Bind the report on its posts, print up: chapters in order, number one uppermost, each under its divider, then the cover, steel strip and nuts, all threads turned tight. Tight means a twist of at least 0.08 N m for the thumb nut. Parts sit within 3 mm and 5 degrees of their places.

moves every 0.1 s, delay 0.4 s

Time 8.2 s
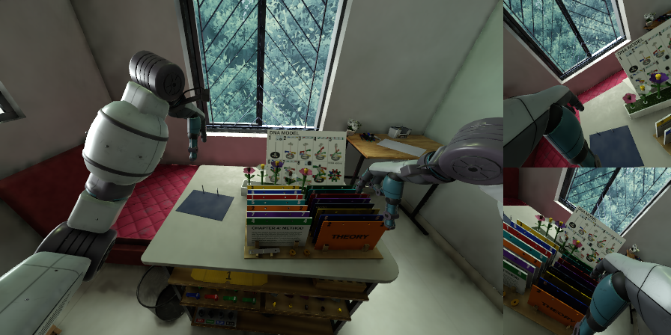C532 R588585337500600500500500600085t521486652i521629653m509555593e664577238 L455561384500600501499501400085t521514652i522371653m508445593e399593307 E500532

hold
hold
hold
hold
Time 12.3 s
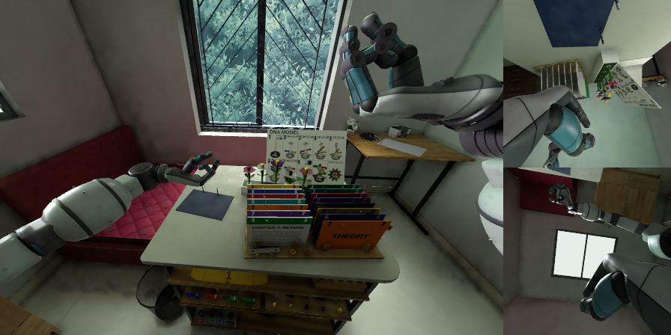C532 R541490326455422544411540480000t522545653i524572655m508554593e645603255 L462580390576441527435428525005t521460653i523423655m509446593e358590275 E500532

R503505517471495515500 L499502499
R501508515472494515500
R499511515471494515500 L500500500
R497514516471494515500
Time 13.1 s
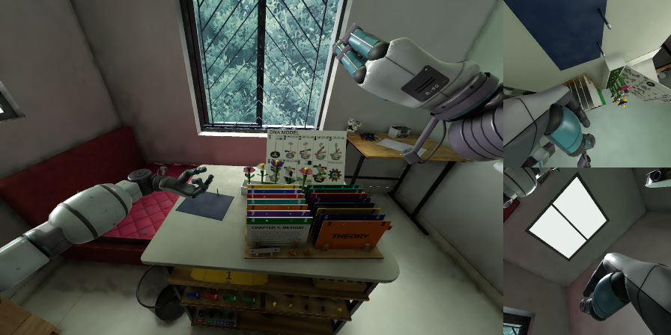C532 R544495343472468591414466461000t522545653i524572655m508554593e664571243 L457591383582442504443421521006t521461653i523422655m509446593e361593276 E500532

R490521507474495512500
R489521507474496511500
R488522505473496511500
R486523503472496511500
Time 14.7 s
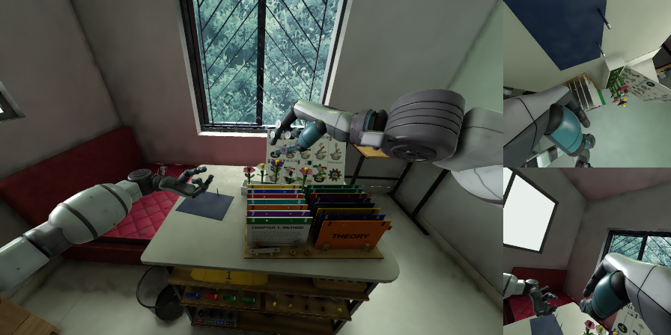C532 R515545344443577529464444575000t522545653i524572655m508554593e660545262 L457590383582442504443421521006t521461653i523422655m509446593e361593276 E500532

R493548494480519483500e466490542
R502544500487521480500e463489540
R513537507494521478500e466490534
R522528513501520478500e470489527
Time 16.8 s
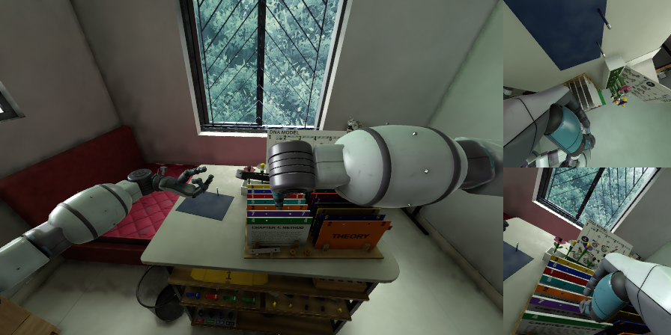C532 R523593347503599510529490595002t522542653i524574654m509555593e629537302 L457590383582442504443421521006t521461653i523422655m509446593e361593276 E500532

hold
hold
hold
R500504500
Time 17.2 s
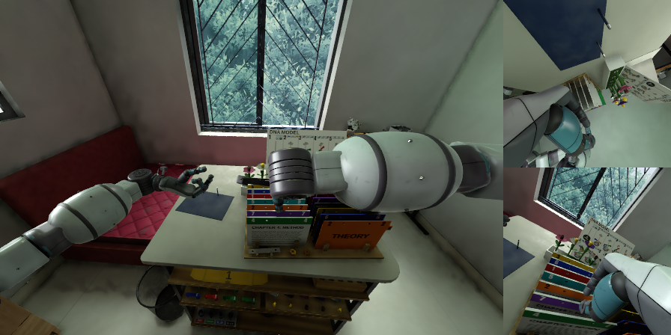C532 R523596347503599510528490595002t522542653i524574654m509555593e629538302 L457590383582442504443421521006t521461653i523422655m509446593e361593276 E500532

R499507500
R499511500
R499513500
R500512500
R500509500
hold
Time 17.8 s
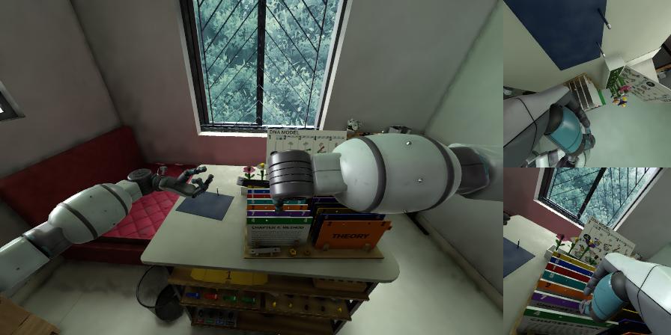C532 R523598347503600510528490595002t522542653i524574654m509555593e629539302 L457590383582442504443421521006t521461653i523422655m509446593e361593276 E500532

R500502500t500501501
Rt500504500i500498501
Rt500505500
Rt499505500i500497501
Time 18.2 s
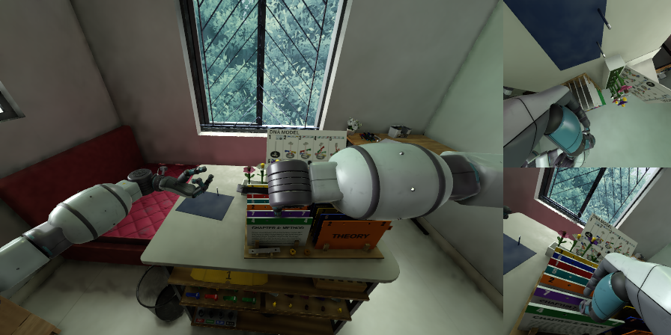C532 R523603347503600510528490595002t522542653i524574654m509555593e628542302 L457590383582442504443421521006t521461653i523422655m509446593e361593276 E500532

Rt500504500i501495500
Rt500504500i501494500
R500499500t500502499i500497499
R500495500t501506498i501494498m500500498
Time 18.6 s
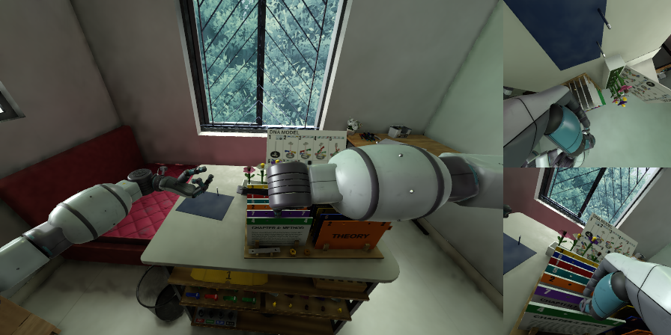C532 R523603347503599510528490595000t522545653i524573655m509555593e628542302 L457590383582442504443421521006t521461653i523422655m509446593e361593276 E500532

R500490500t501510496i502491496m500499496e499492500
R500480500t501511496i502490496e501486499
R499469500t501511496i501489496m500500496e501482499
R500457500t501512496i501488495m500500496e501477498
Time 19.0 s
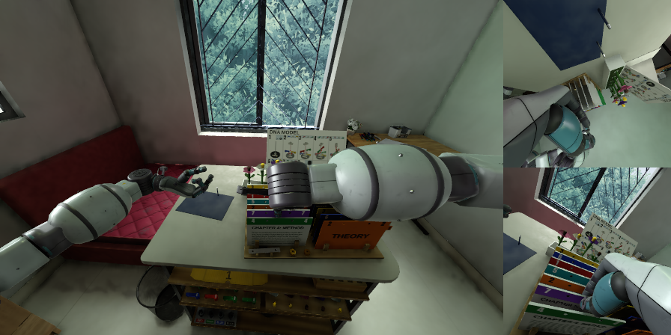C532 R523603347503599510528490595000t521548654i525569656m509555593e628542302 L457590383582442504443421521006t521461653i523422655m509446593e361593276 E500532

R500449500500500500500t502513496i502486495m500500496e501473497
R500443500m500500496e500472497
R499442500m500500496e499472497
R498446502499502501500m500500496e495474499
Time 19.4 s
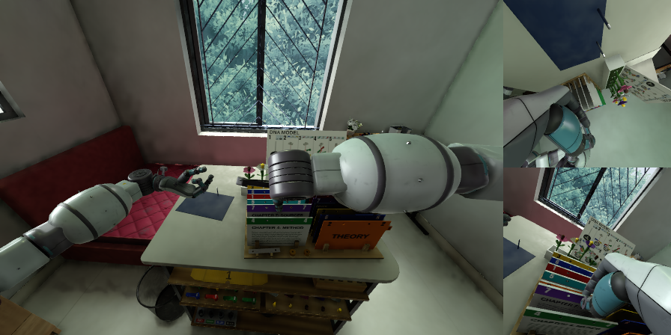C532 R523595347503599510528490595000t521549653i525568655m509554589e629537302 L457591383582442504443421521006t521461653i523422655m509446593e361593276 E500532

R496452506497504502500e492474501
R493467511494509505500m500501497e488470502
R490481516492515508500e484473505
R487493521490519510500e481476507
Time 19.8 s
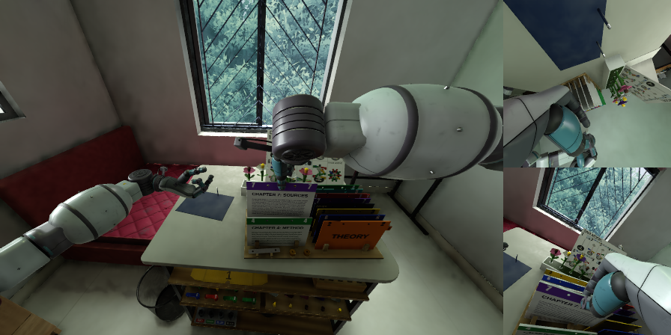C532 R523571347503599510528490595000t521549653i525568655m509554583e629526300 L457591383582442504443421521006t521461653i523422655m509446593e361593276 E500532

R485499524488521512500e478486511
R485502524488522513500e480501514
R486503524488522513500e480507515
R486503524488522513500
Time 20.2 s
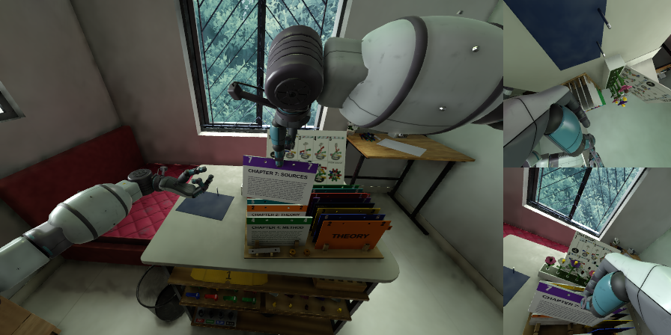C532 R520556351496600502541500591000t521549653i525568655m509555579e623514302 L457590383582442504443421521006t521461653i523422655m509446593e361593276 E500532

R485503523489522513500
R485503522489522512500
R485503522488522512500
R485503522488521513500
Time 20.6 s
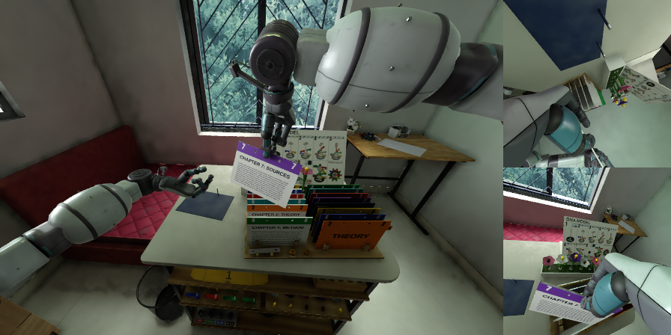C532 R511556362472595487568529567000t521549653i525567655m509555579e613513308 L457590383582442504443421521006t521461653i523422655m509446593e361593276 E500532

R485504522488521513500e487512509
R485504521488522513500e488512508
R486503520489522513500e489514508
R487504519490520512500e491515507
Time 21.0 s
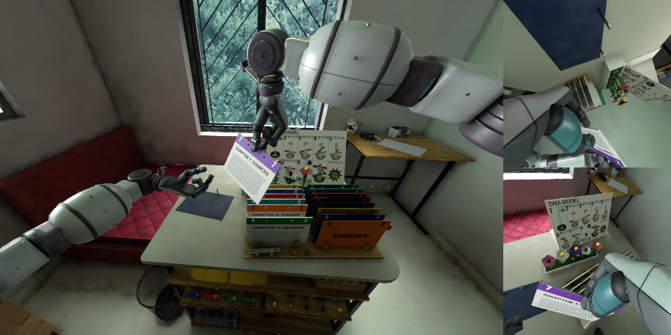C532 R503557372450585483578552535000t521549653i525567655m509555579e605519314 L457590383582442504443421521006t521461653i523422655m509446593e361593276 E500532

R488503516491517510500e493513505
R491502511493512507500e495509503
R495502505496507504500e497504502
R498499502
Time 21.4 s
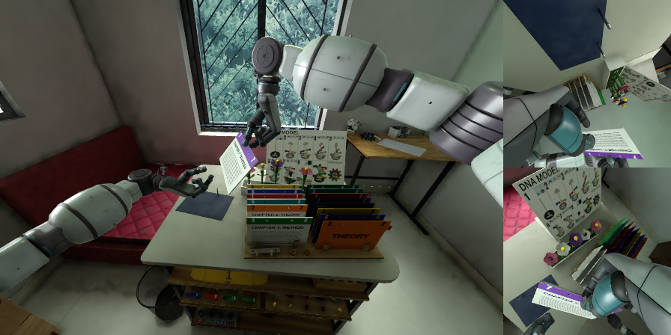C532 R497558380432573488573568503000t521549653i525567655m509555579e601523317 L457590383582442504443421521006t521461653i523422655m509446593e361593276 E500532

hold
R501501500500500501500
hold
hold
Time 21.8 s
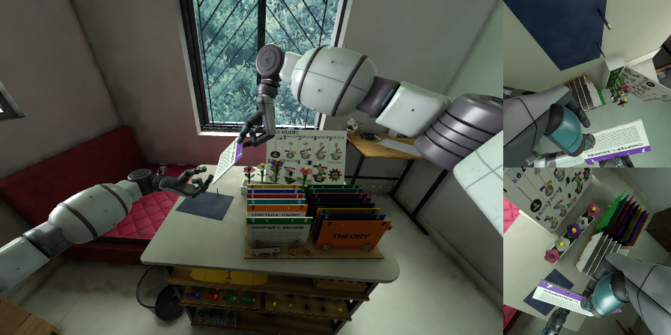C532 R492559386423564494564575482000t521549653i525567655m509555579e598527319 L457591383582442504443421521006t521461653i523422655m509446593e361593276 E500532

hold
hold
L503499502500502499500
L507497506501503498500
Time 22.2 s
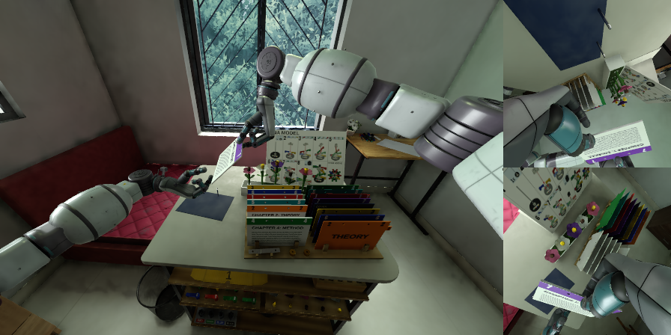C532 R492559386422563495563576481000t521549653i525567655m509555579e598528319 L457591383582442504443421521006t521461653i523422655m509446593e361593276 E500532

L513495509501504497500
L516493509501505497500
L516491507501504497500
L513489504
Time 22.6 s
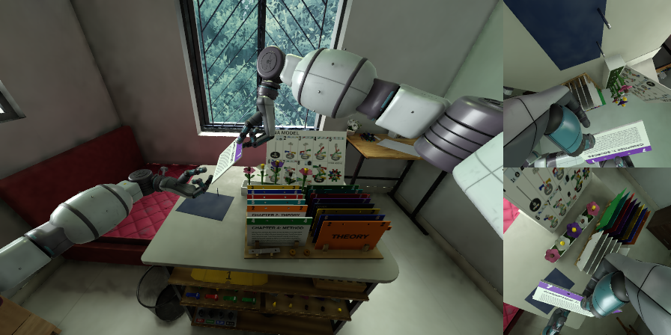C532 R492559386422563495563576481000t521549653i525567655m509555579e599528319 L458591384581442503443421521006t521461653i523422655m509446593e362593277 E500532

L510489501
L507492500
L505496500
Lt500498500i500502500
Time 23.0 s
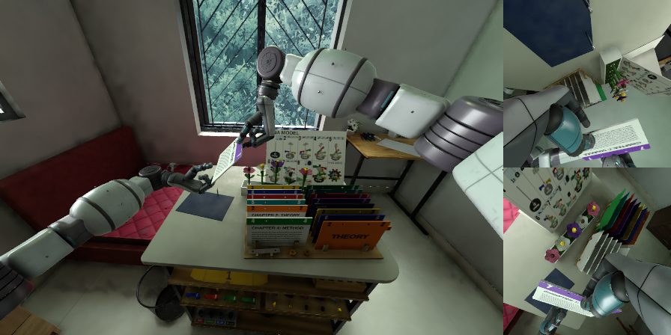C532 R492559386422563495563576481000t521549653i525567655m509555579e598528319 L463588387579439497441423524006t521461653i523422655m509446593e369595284 E500532

L501500500t500495500i501505500
Lt500495500i501505500
Lt500496500i501506500
Lt500496500i500505500
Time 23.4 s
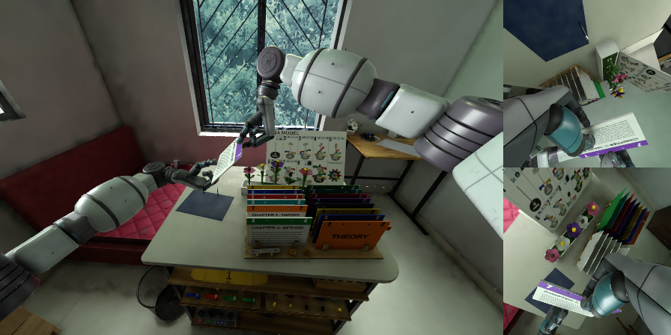C532 R492559386422563495563576481000t521549653i525567655m509555579e599528319 L467584387579438497441423524006t521461653i523422655m509446593e370594286 E500532

Lt500496500i500505500
Lt500496500i501506500
Lt500500499i500502500
Ri502487495m500501500 Lt501493497i502509496m500500498
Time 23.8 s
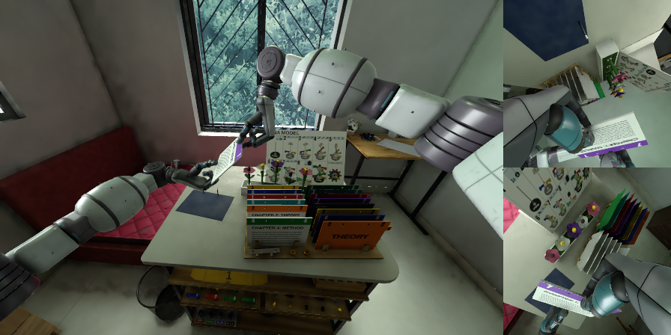C532 R492559386422563495563576481000t521549653i525567655m509555579e599528319 L467584387579438497441423524000t521456653i524428655m509446593e370594285 E500532

Rt503514495 Lt502484494i503516493m500501496
Rt502511496i502490496 Lt503478492i504521491
Rt501504499i501497499 Lm500500496
Rt500499500i500501500m500499500 Lm500500496
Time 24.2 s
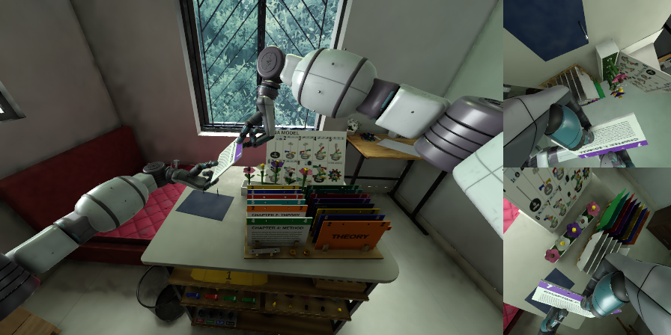C532 R492559386422563495563576481000t521549653i525567655m509555579e599528319 L467584387579438497441423524000t521454653i525432656m509446593e370595285 E500532

Li499520491m500500496
Rt500499500i499500500 Lm500500496
Ri500501500
Rt501498500i500503500 Lt503481493m500500496
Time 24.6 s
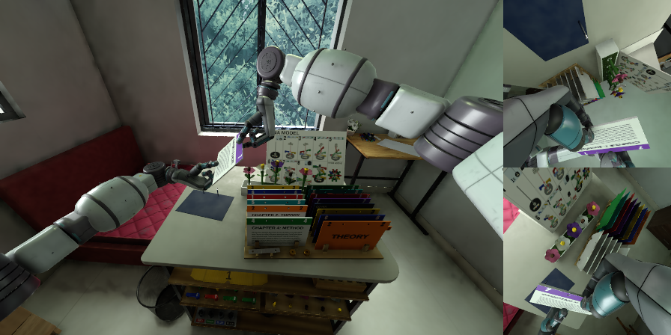C532 R492559386422563495563576481000t521548653i525568655m509556579e598528319 L467584387579438497441423524000t523451652i530434655m509447589e370594285 E500532

hold
Lt504481493m500499497
hold
R501499500
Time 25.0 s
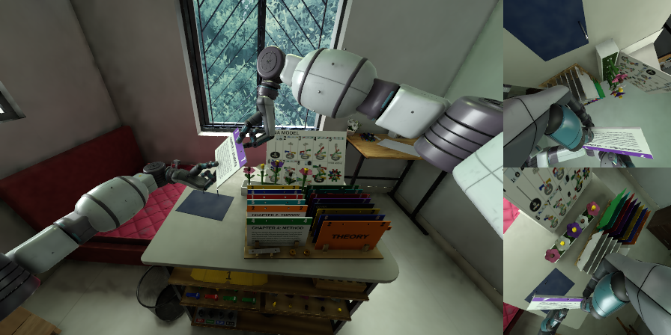C532 R492559386422563495563576481000t521546653i524570655m509555579e599528319 L467584387579438497441423524000t522451652i531435655m509446584e370594285 E500532

R504497500 Lt505481493i498521491m500499498
R508493500i500499500 L499500499
R513489501501498499500 L497501497499497502500t507481493i500521491m500499499
R516487501503496497500 L494503495496493505500i503520491
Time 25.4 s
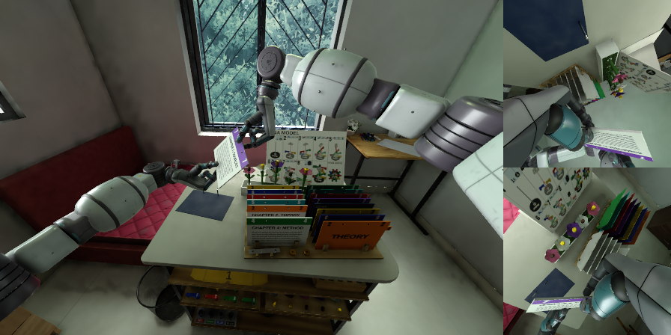C532 R492559386422563495563576481000t522545653i525572655m509555579e599528319 L467584387579438497441423524000t522450652i531435655m509445580e370594285 E500532

R513491500507491493500t500499500i500501500m500501504 L488506490493488508500
R507496499511486489500m500499505 L483508486491483511500
R501501498514481486500m500499510 L480509484489480514500
R499504497516479485500m500500506 L480510484488479515500
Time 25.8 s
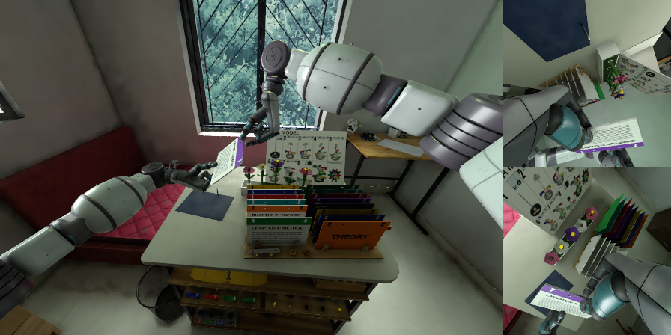C532 R497556387423564494564575483000t522545653i525572655m509555579e600527318 L466585386580440501442422523000t520451652i525434655m509444578e368594284 E500532

R498505497517478484500m500501505e498485497 L481510484488479515500
R499506497517478484500m500500504e498484497 L483510484488479515500t507479492i499520491e469455470
R499506497516479485500m500500504e500487497 L484509485489480514500e477454478
R499505497515480487500e503489496 L485507488490482513500
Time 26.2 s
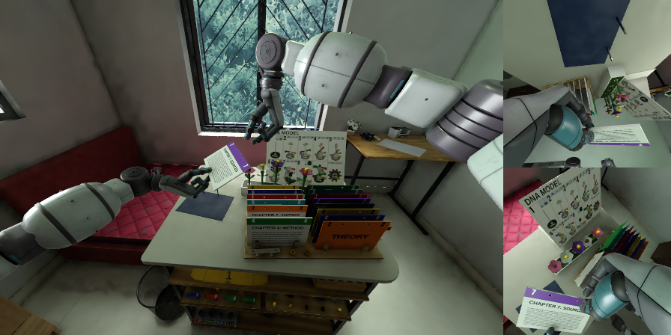C532 R501555386437577490576564512000t522544653i525573655m509554587e600522317 L460590383585457530450416521000t522451653i530435655m509444578e353587269 E500532

R498507498512481489500m500500501 L487509488489483512500
R499506499510481490500 L488507490490484511500
R499506498508480491500 L488508490491484511500t509479492i501519491
R500507498506479492500 L488508490490484512500
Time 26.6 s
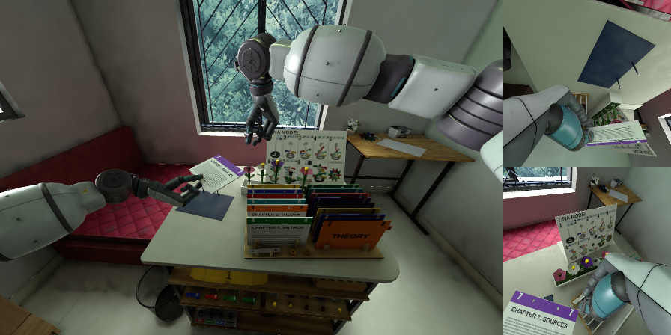C532 R501558385459591494577538551000t522544653i525573655m509555592e599515316 L452594377577482561462410521000t522452653i528435655m509444578e339568256 E500532

R500507498505478492500e508499496 L488508490490483512500
R500507498505476492500e510499495 L488509491490482512500i497521490
R500508498505473491500e513501494 L488512491489481512500
R500510498504472491500e513505495 L489516492491483511500
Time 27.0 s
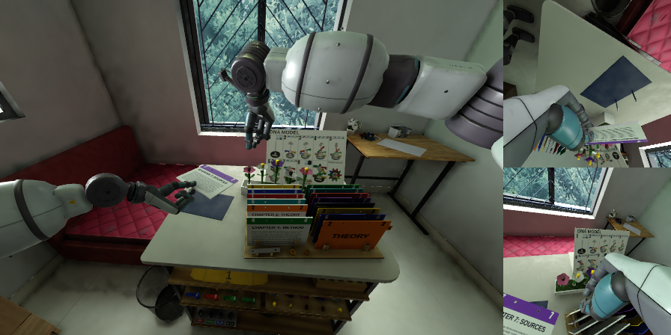C532 R501561384475597497562519576000t522544653i525573655m509555593e601513315 L446599373561503579472408526000t523451653i531435655m509444578e335556251 E500532

R500514498504473492500e513506495 L492523495494488508500
R500521498503478494500 L496528498496493505500
R500531498502485496500 L498530499t508479491i497521490
R500538499501492498500 L499525500
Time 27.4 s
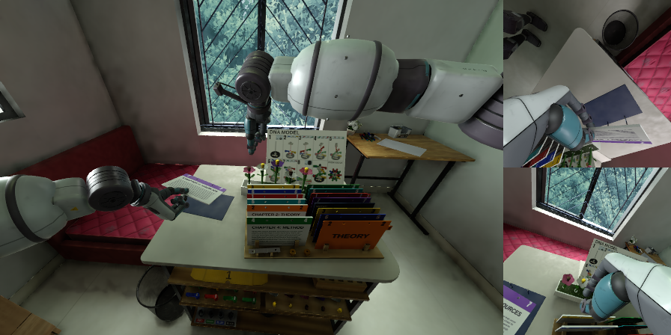C532 R502564383490599497530506595000t522544653i525573655m509554593e605513313 L439604369536524590480408533000t524451653i532435655m509444578e336553253 E500532

R499541500e502518503 L500518500t509479492i499520491
R500537500e500515503 L500510500t511478491i503517493
R500526500 L500504499
R500514499
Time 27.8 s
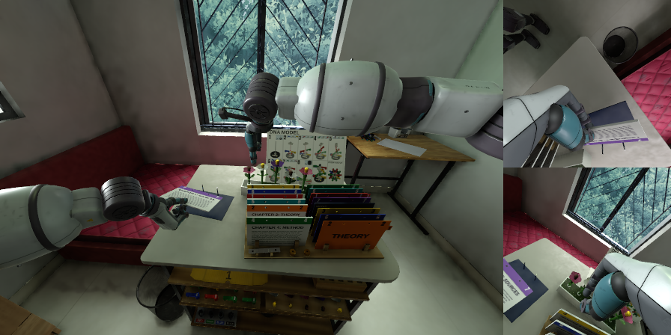C532 R502575383500600500501500600000t522544653i525573655m509554593e610518311 L437616368526530592483408535000t522452653i526434654m509444578e338556257 E500532

R500505499
Lt508478491
hold
hold
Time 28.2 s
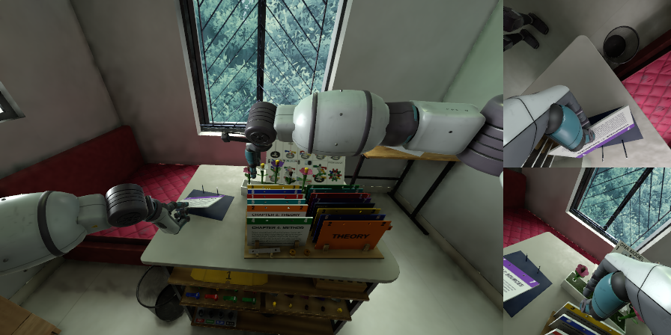C532 R502589383500600500500500600000t522544653i525573655m509554593e610525313 L437620368527530592483408535000t524452653i525434654m509444578e338558257 E500532

hold
L500500500t506478492
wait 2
L500499500501500502500
L501499500503501504500
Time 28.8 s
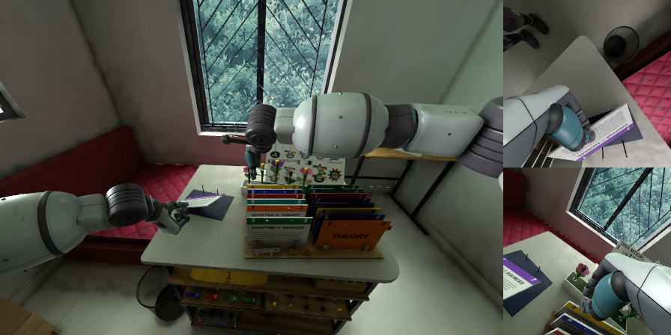C532 R502590383500600500500500600000t522544653i525573655m509554593e610526313 L437620368526530591483408536000t525452653i525434654m509444578e338558257 E500532

L502498500506502507500
L502498500508502510500
L502497500510501511500
L502497500510501511500
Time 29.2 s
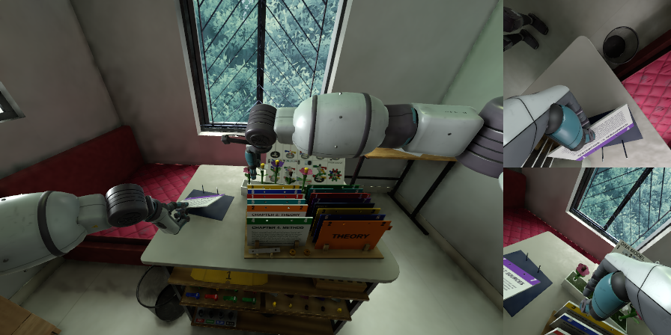C532 R502590383500600500500500600000t522544653i525573655m509554593e610526313 L437620368526530592484408535000t525452653i525434654m509444578e338558257 E500532

L503498499508502509500
L502498499506501507500t505478492
L501499500504500504500
hold
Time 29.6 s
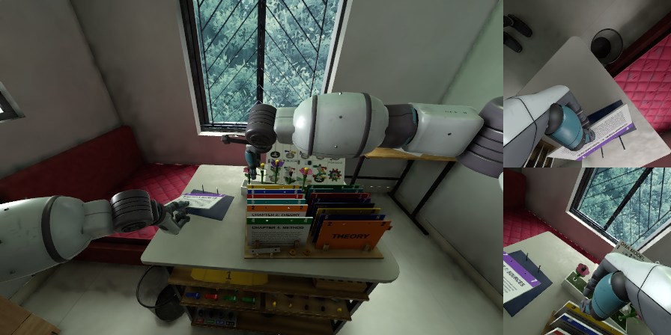C532 R502590383500600500500500600000t522544653i525573655m509554593e610526313 L438619368525523594498403525000t525452653i525434654m509444578e339560259 E500532

L500500500
L499500500500500500500
hold
hold
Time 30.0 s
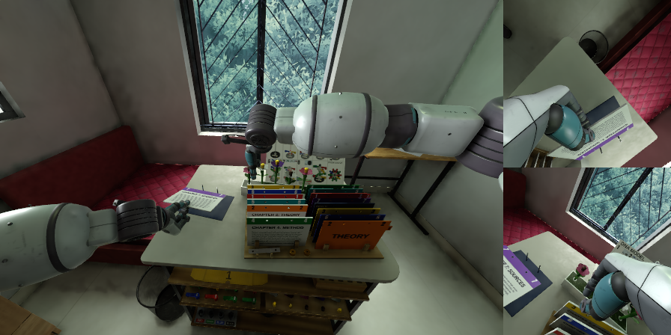C532 R502590383500600500500500600000t522544653i525573655m509554593e610526313 L438618368525517595509402516000t524452653i525433655m509444578e340562260 E500532

hold
Lt504479491i503519492
hold
hold
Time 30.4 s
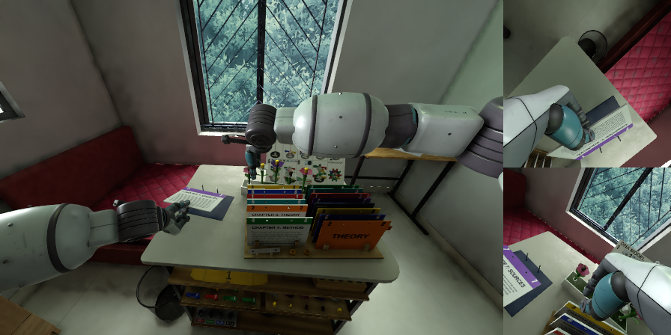C532 R502590383500600500500500600000t522544653i525573655m509554593e610526313 L438618368525517595509402515000t524452653i525433655m509444578e340562260 E500532

R509500498501501500500t500499500i500501500 L502496505
R520501495501502500500 L504494511500499500500
R535501492501503500500e527499483 L506493518500498500500e508499517
R547501489501504499500i499500500e536499477 L508495524e510500520
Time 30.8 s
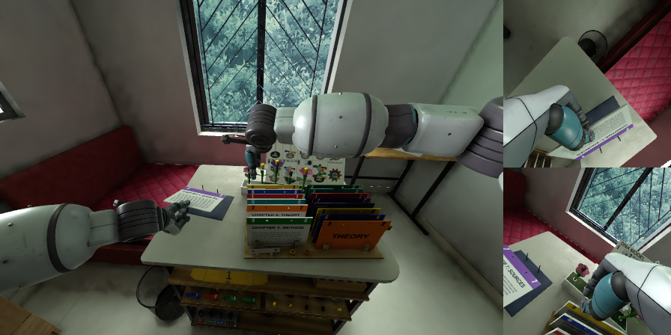C532 R502590383500600500500500600000t522544653i525573655m509554593e610526313 L438618368525517595509402515000t524452653i525433655m509444578e340562260 E500532

R555501487502505499500e541502471 L507499523e510501518
R557503486502506500500e543505467 L505504518
R557502486502506500500e543506464 L503507510
R557501486502506499500e539504463 L502509504
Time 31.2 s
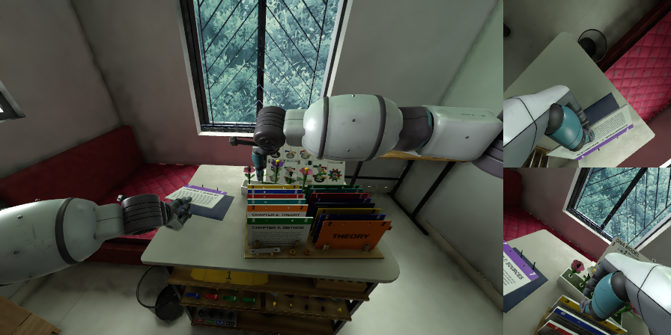C532 R510590381500600501503499600001t521543653i525574655m509554593e617526309 L440616373523517596508402516000t524452653i525433655m509444578e342562264 E500532

R558501486501506499500e537505461 L499510501
R558503485501506499500e535506459 L499511499
R557502486502506499500e534508457 L501509500
R556501486502506500500e530507456 L501507501t503479492
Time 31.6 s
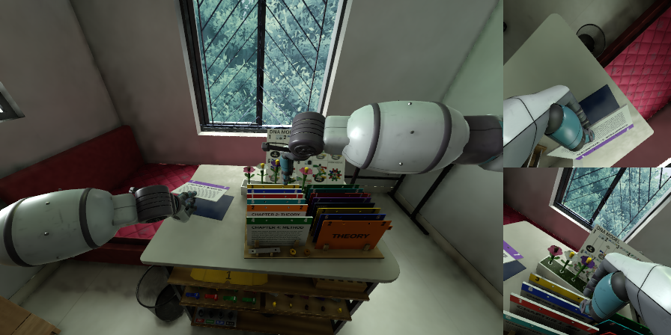C532 R538591374500600505513495599001t521543653i524573655m509554593e640528290 L442618381523517596508402516000t524452653i525433655m509444578e346563271 E500532

R553504487501506500500 L501505501
R546507488501505499500 L500503500
R533509492501503499500
R520511495
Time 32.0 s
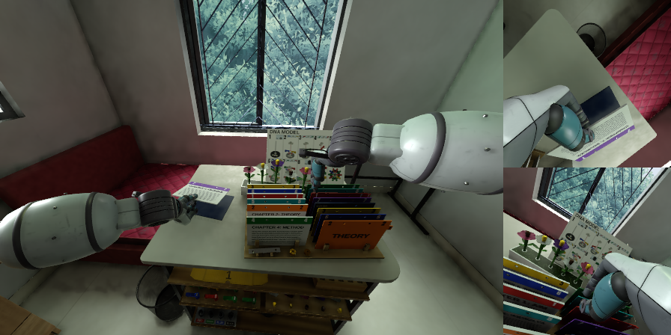C532 R560591369502600508520492598001t521543653i524573655m509554593e652530275 L442621381523517596508402516000t524452653i525433655m509444578e346564271 E500532

R508509498500501499500
R502505500
hold
hold
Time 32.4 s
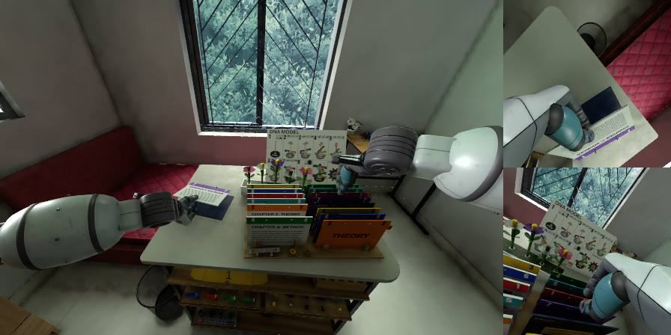C532 R579593364502599510527490596001t521543653i524573655m509554593e661534259 L442622381523517596508402516000t523452653i525433655m509444578e346565271 E500532

hold
hold
hold
R500504500 L500503500
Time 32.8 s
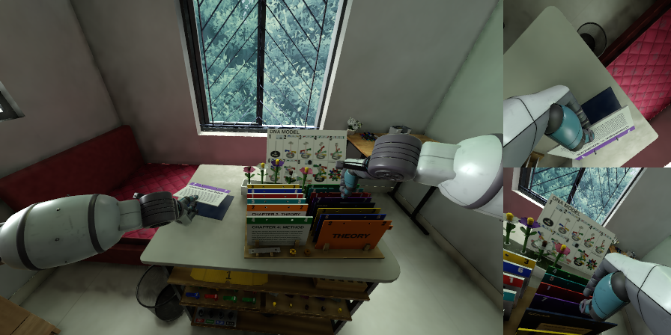C532 R582596363503599510528490595001t521543653i524573655m509554593e662535257 L442623381523517596508402516000t523452653i525433655m509444578e347565271 E500532

R501507499 L500506500
R502511498e501500498 L500510500
R501513499 L500511500
R501511500 L500509500
R500509499 L500507500
